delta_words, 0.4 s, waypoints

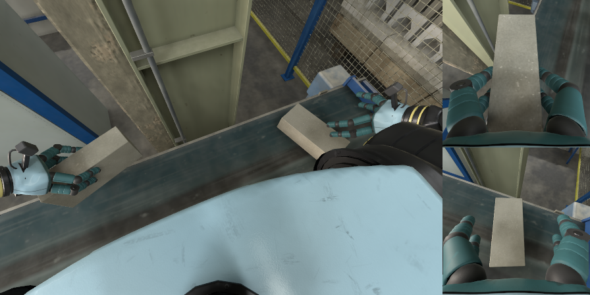R 371 449 307, -45 70 56, 73 -8 68, 112, tips 18 -72 127, 19 72 128, -19 72 128, -19 -72 128. L -349 450 148, 49 74 47, 70 -1 -72, 58, tips 18 36 131, 19 -38 131, -19 -38 131, -19 36 131. Base. Head -23 66. Camera 961, 0 91 41, 100 0 0

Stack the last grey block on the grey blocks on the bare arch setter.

R left 9 down 43 near 6 ccw 1t500500500i500500499m500500500r500500500 L up 8 near 2 tipaway 0 close 15t500474493i500540487m500540487r500461487 E501500
